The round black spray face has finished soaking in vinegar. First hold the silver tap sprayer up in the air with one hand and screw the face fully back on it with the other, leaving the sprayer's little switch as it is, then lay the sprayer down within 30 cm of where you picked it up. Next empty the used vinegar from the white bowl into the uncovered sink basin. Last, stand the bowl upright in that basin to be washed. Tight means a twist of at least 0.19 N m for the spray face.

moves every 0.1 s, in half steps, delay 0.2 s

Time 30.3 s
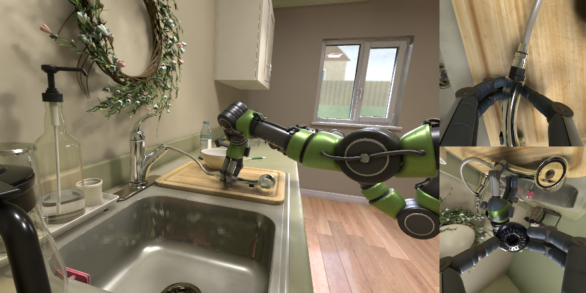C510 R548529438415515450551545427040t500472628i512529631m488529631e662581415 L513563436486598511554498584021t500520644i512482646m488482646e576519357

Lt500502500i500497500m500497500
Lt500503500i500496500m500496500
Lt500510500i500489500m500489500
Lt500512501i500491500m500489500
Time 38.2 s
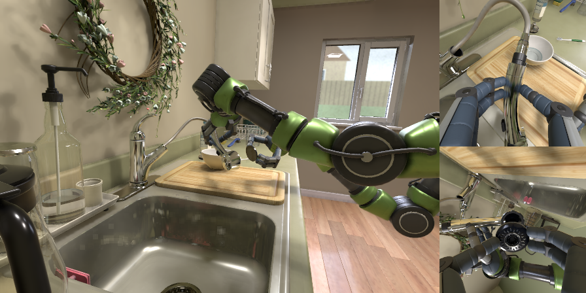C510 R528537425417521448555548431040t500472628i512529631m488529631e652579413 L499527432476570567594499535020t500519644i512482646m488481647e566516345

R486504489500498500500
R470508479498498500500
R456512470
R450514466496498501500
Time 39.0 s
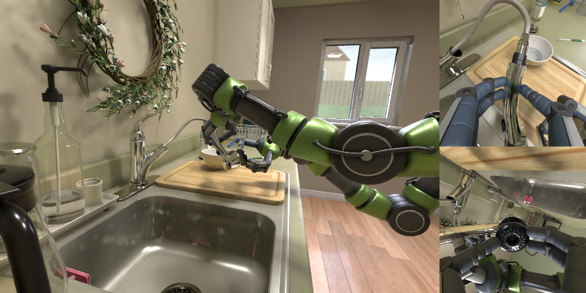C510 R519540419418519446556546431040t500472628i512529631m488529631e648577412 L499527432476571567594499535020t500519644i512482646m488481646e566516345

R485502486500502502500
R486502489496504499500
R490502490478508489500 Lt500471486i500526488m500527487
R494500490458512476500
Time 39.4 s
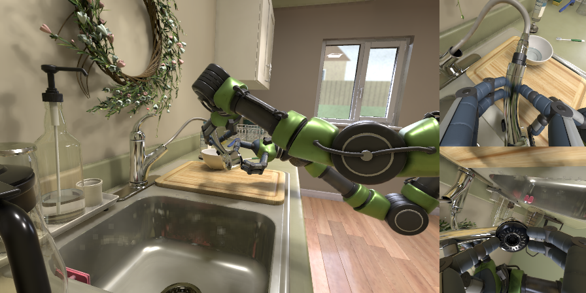C510 R516540417418519447555546431040t500472628i512529631m488529631e646576412 L499527432476571567594499535020t500519644i512482646m488481646e566516345

R500498492430518458500
R501498496408522442500
R500498498394526433500
R500498500389526430500
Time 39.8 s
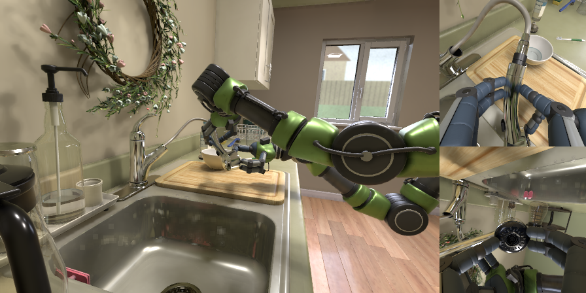C510 R515541416417518447555518419040t500472628i512528631m488529630e645576411 L499528432476571567594499535020t500519644i512482646m488481646e566516345

R498498500386528431500
R498496498384528431500
R498496498384528431500
R497496495384526431500
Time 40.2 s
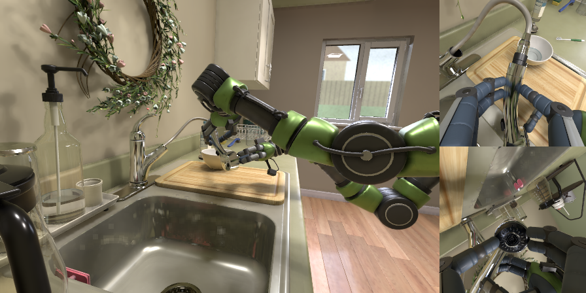C510 R514541416416516448537447424040t500472628i512528630m488529630e638572412 L499527432476570567594499535020t500519644i512482646m488481647e566516345

R497498497384526431500
R497498497384524433500
R497498497382524432500 Lm500529486
R498498498382522434500
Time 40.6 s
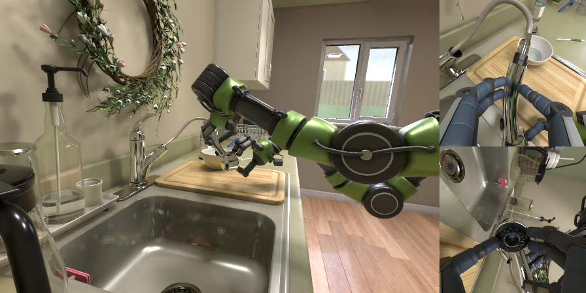C510 R513541415414515451498404473040t500472628i512528630m488529630e629566416 L499527432476570567594499534020t500519644i512482646m488481647e566515345

R498498498382522434500
R500498500382520434500
R500500500382518434500i500497501
R500500500382518434500
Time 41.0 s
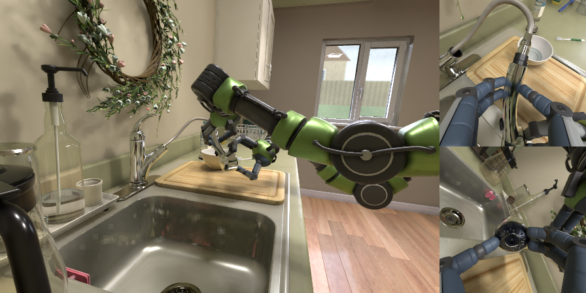C510 R513541415413515453464416540040t500472628i512528630m488529630e625561421 L499528432476570567594499534020t500519644i512482646m488480647e566515345

R500500500382520434500
R500500498380520434500
R500500498379520436500
R500500498379520436500
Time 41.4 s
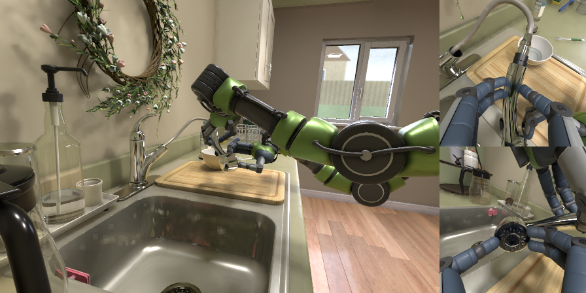C510 R513541415413516453450475583040t500472628i512528630m488529631e626560425 L499528432476570567594499534020t500519644i512482646m488480647e566515345

R500502498379520436500
R500502498379522436500
R503502497379522436500
R503500497380522434500
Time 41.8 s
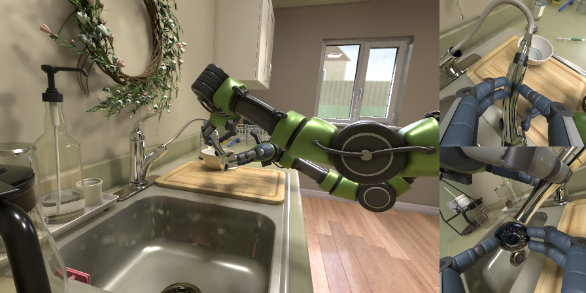C510 R513541415414516452465549580040t500473628i512529631m488530631e630564423 L499528432476570567594499534020t500519644i512482646m488480647e566515345

R503502497380522434500
R501502496379522436500
R501502496385522439500
R501502496390522440500
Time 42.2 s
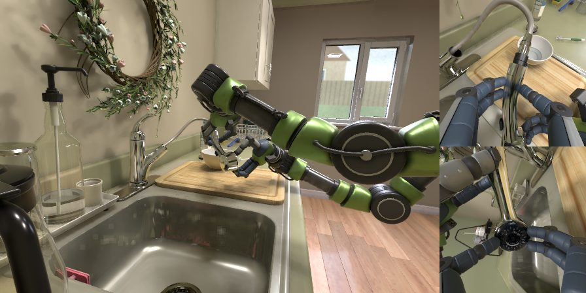C510 R513541415414516452500595531039t500473628i512529632m488528630e638571418 L499528432476571567594499534020t500519644i512482646m488480647e566515345

R503500497403520447500
R502498498418518455500 Lt500472487m500530485
R502496500440514468500
hold
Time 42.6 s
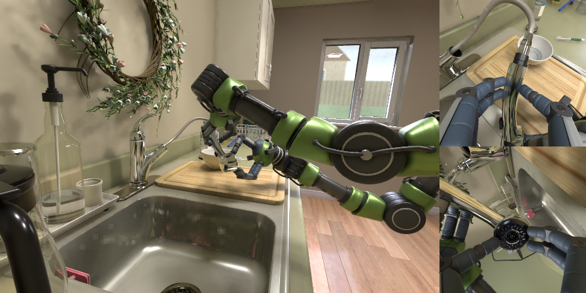C510 R513541414414516451533590472040t500472628i512529632m488528630e645575413 L499528432476571567594499534020t500519644i512482646m488480647e566515345

R500498502483506492500t500503500i500495498
hold
hold
R500500500
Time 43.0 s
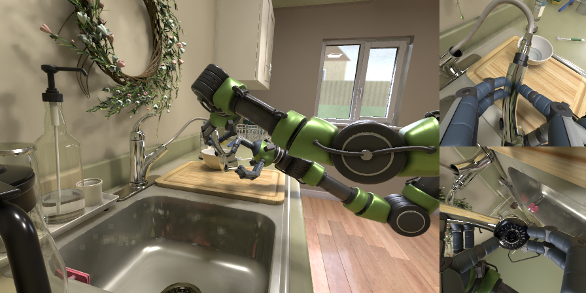C510 R513541415414515452540579453040t500472628i512529632m488528630e646576411 L499528432476570567594499534020t500519644i512482646m488480647e566515345

hold
Rt500502500i500496498
R502500500500500500500t500501500i500499500
R503500503t500499500i500501500m500501500
R508496508502496498500t500498500i500503500m500503500
R513494513507490497500t500497500
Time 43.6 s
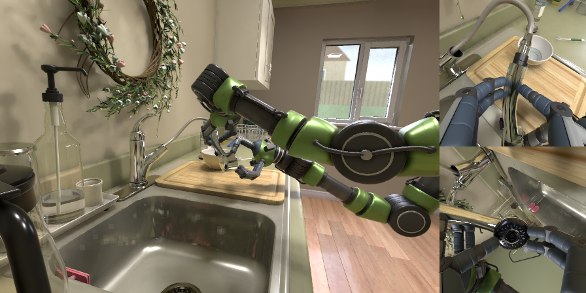C510 R513541415414515452540579453040t500472628i512529632m488528630e646577411 L499528432476570567594499534020t500519644i512482646m488480647e566515345

R519494517525484506500
R519494515547480521500t500500502i500498499m500498501
R514494511569478538500t500499501i500501500m500500501
R509492506586476554500t500502500i500499500m500498500
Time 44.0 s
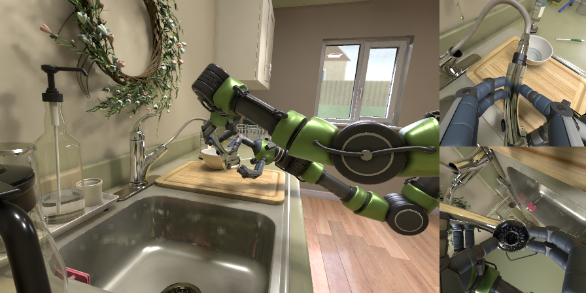C510 R515541416416517448542580458044t500470628i512532632m488530630e646576412 L499527432476570567594499534020t500519645i512482646m488482646e566515345

R505492503598476567500t500501500i500497499m500498500
R503494503607474573500t500502500i500500499
R502494500610474578500t500500501i500501499m500499500
R502494500612472578500i500498500
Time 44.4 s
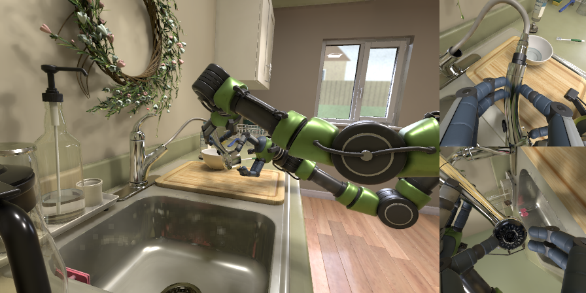C510 R516541417419521446522597504042t500471629i512531631m488529631e642573417 L499527432476570567594499535020t500520645i512482646m488482646e566516345

R502496498614472577500
R504496499614472575500
R504496499616472575500t500501500
R505496497616470575500
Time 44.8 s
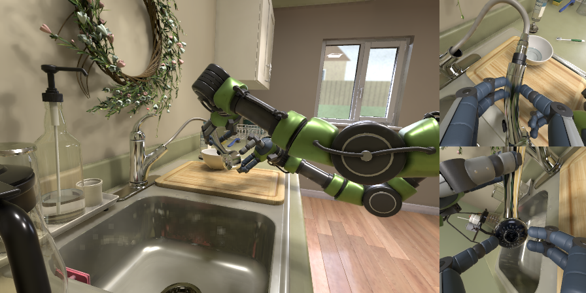C510 R516540418418519447478576561041t500471630i512529631m488528631e634567423 L499527432476570567594499535020t500520645i512482646m488482646e566516345

R503498497614470575500
R503498497615470573500
R503496497615472573500
R503496497614472575500
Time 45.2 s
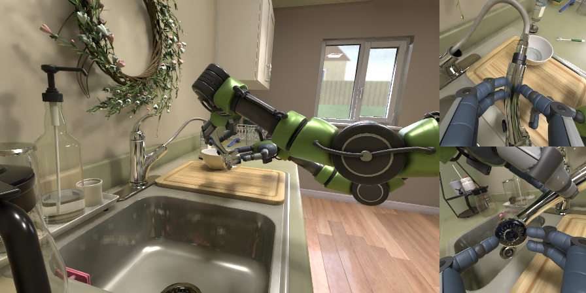C510 R516540418418519447447507584040t500471630i512528631m488528631e627560427 L499527432476571567594499535020t500520645i512482646m488482646e566516345

R502496498614472575500
R502498498614474575500
R503498497616474575500
R505498497616474575500
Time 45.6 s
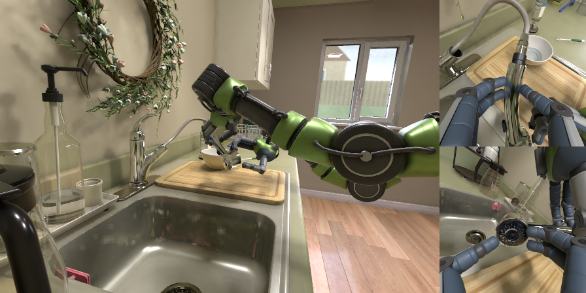C510 R516540418418518446449435556040t500471630i512528631m488528631e624558427 L499527432476570567594499535020t500520645i512482646m488482646e566516345

R504498499616474575500
R504500499616474575500
R504498499616474575500
R502498498616474575500
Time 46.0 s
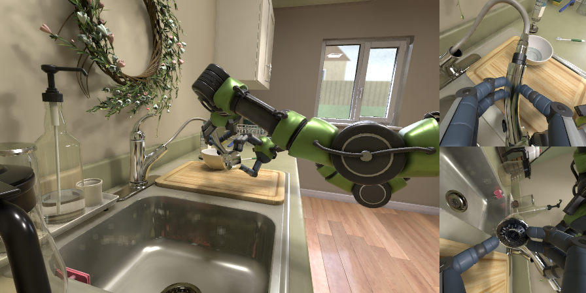C510 R516540418418518446482402494040t500471630i512528631m488528631e626561422 L499527432476570567594499535020t500520645i512482646m488482646e566516345

R502498498614476575500
R502500498614476575500
R504500499604478568500
R504500499587482559500
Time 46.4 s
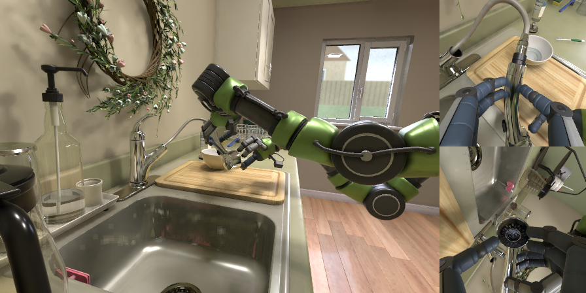C510 R516540418419519445527428436040t500471630i512528631m488528631e633568416 L499527432476570567594499535020t500520645i512482646m488482646e566516345

R504498499559488540500
R502498498532494524500
R502498498
hold
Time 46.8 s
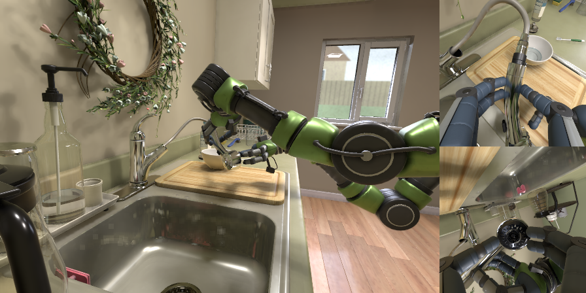C510 R517540418418520445552482416040t500471630i512528631m488528631e640573413 L499527432476570567594499535020t500520645i512482646m488482646e566516345

hold
hold
R498500498496498501500
R495502497494496501500
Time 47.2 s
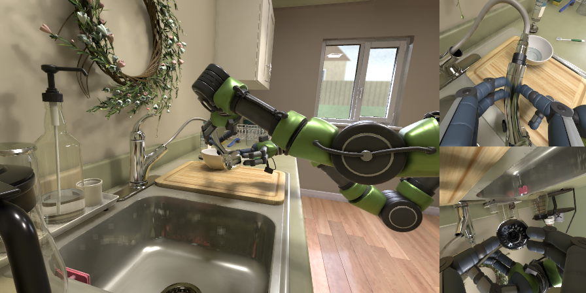C510 R517540418418519446553488416040t500471630i512528631m488528631e642574412 L499527432476570567594499535020t500520645i512482646m488482646e566516345

R490504492493502503500
R487504487493508505500
R485504484493512505500
R487502485495512505500
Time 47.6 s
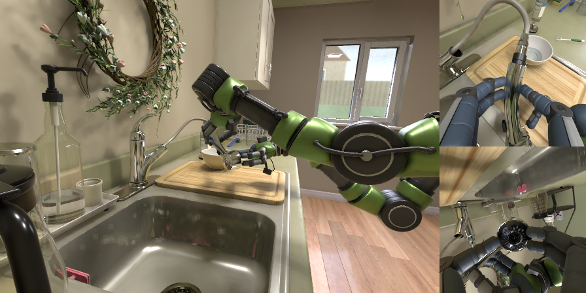C510 R515540417418516445553486417040t500471630i512528631m488528631e641574413 L499527432476570567594499535020t500520645i512482646m488482646e566516345

R492500490497510503500
R495500493
hold
Rm500500501
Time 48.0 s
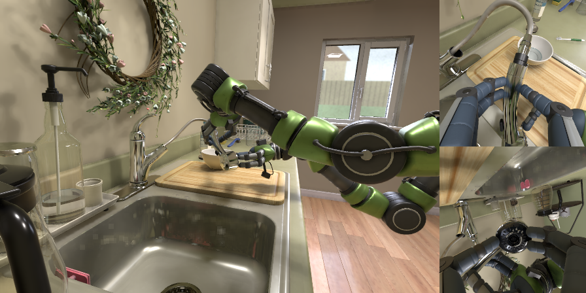C510 R513541415415513450549485414040t500471630i512528631m488528630e642574410 L499527432476570567594499534020t500519645i512483646m488481646e566515345

hold
Rt500504500i500496500m500496501
Rt500505500i500495500
Rt500501500i500495500m500496501
R501498496i500495500m500495501
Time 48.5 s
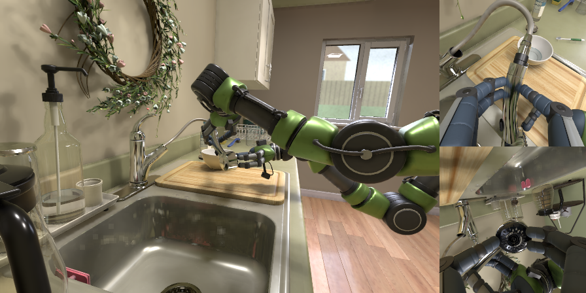C510 R513541415414512450548485414037t500472630i512526631m488527630e642575410 L499528432476570567594499534020t500519645i512483646m488481646e566515345

Rt500498500i500495500m500495500
Ri500495500m500495500
Ri500495500m500495500
Ri500495500m500500501
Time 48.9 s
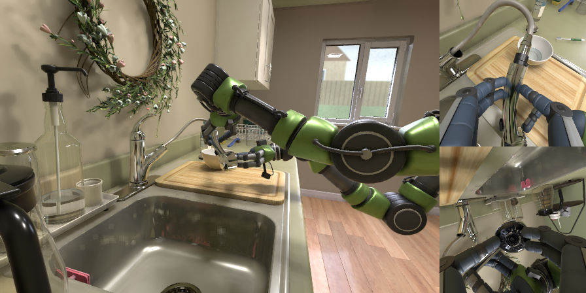C510 R513541415414513450548485414033t500472630i512520631m488524630e642575410 L499527432476570567594500534020t500519645i512483646m488481646e566515345

Ri500499500
R500498500t500507497i500497498m500496499
Rt500512494i500493496m500492497
Rt500516492i500489495m500489496
Rm500489495
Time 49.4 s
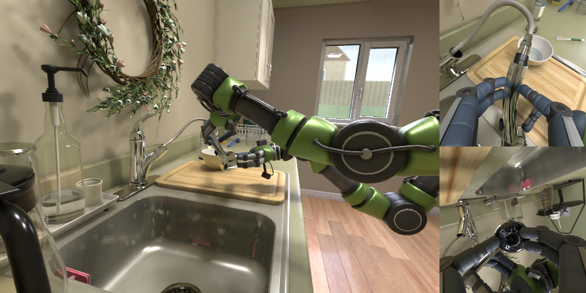C510 R513541415414513450548485414032t500472630i512519631m488523631e642575410 L499527432476570567594500534020t500519645i512483646m488481646e566515345

R500498498
R501498496
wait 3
R500498498495504503500t500508497i500494498m500494498
R500498500493506505500t500501500i500499500m500499500
R500498500493508505500t500498500i500501500m500501500
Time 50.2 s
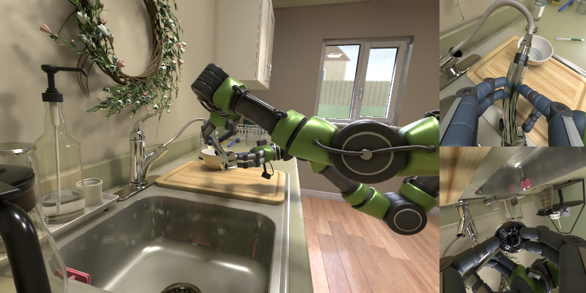C510 R513541415414513450548485414032t500472630i512519631m488524630e642575410 L499527432476570567594500534020t500519645i512483646m488481646e566515345

Rt500497500i500503500m500503500
Rm500503500
Rt500500499
Rt500502500i500502501m500502501
